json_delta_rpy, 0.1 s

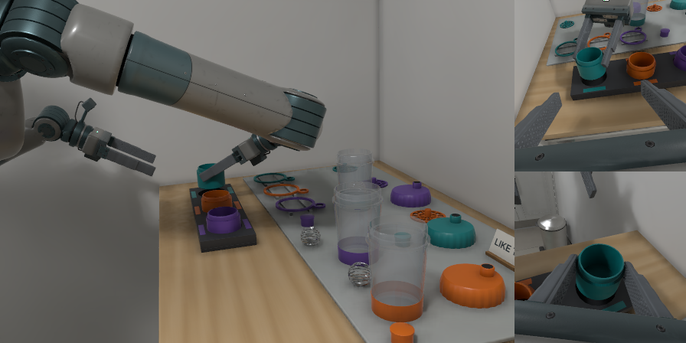R 623 -234 85, 1 87 -49, 100 -1 0, 73. L 528 -104 132, 43 -75 -50, -87 -50 0, 128. Base. Camera -547 -785 427, 91 33 -26, 32 -95 -7

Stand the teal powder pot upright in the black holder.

{"right": {"position": {"x": -0.1, "y": 0.5, "z": -6.1}, "rotation": {"roll": -0.1, "pitch": 0.1, "yaw": 0.0}, "grip": 0.55}}
